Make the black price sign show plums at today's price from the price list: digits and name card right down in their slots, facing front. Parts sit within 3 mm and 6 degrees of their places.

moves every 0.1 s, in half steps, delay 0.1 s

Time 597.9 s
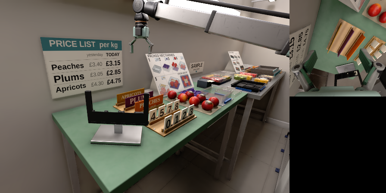C520 R496512462499600500595501469096e517461449

hold
B503500500
B510500500
B520499500
B530498500
B539498501
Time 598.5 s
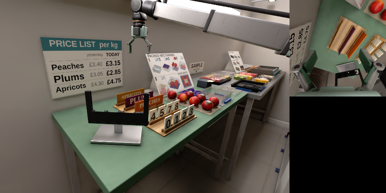C520 R491512457499600499595501469096e512461444

B548498501
B555497501
B562497500
B566497501
B570496501
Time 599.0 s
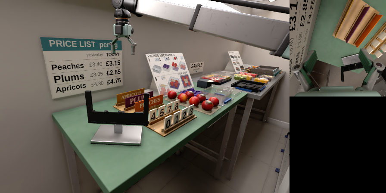C520 R470512436499600500595501469096e491461424

B571496501
B572496500
B571496501
B569497501
B565497501
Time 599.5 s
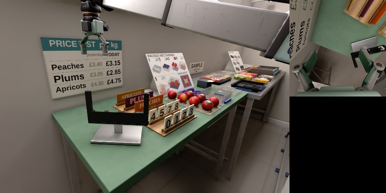C520 R442512409499600500595501469096e464461397

B559496500
B552497501
B545498501
B536498501
B527498500
